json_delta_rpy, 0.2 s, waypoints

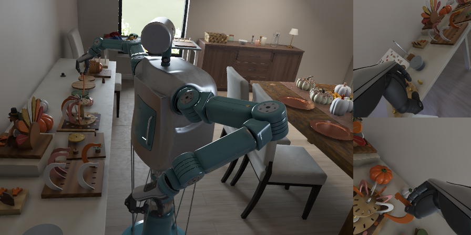R 201 -797 307, 3 -1 -100, 94 -34 4, 1, tips 15 38 124, 24 54 125, 6 53 125. L 318 453 282, 0 0 -100, -82 57 0, 20, tips 17 -22 106, 17 -71 108, 6 -44 74. Base. Camera 601 1005 907, -49 -76 -43, -86 49 11

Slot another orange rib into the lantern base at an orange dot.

{"right": {"position": {"x": 4.6, "y": 10.1, "z": -63.0}, "rotation": {"roll": -0.3, "pitch": 0.1, "yaw": 0.1}, "grip": 0.00, "thumb": {"thumb_x": 0.0, "thumb_y": 9.0, "thumb_z": -3.0}, "index": {"index_x": -1.1, "index_y": -4.0, "index_z": -1.0}, "middle": {"middle_x": -0.8, "middle_y": -5.9, "middle_z": -3.0}}, "left": {"position": {"x": -0.2, "y": -0.2, "z": 0.0}, "rotation": {"roll": 0.1, "pitch": 0.1, "yaw": 0.0}, "thumb": {"thumb_x": 0.2, "thumb_y": 0.7, "thumb_z": 0.0}, "middle": {"middle_x": 0.0, "middle_y": 0.4, "middle_z": -0.7}}}
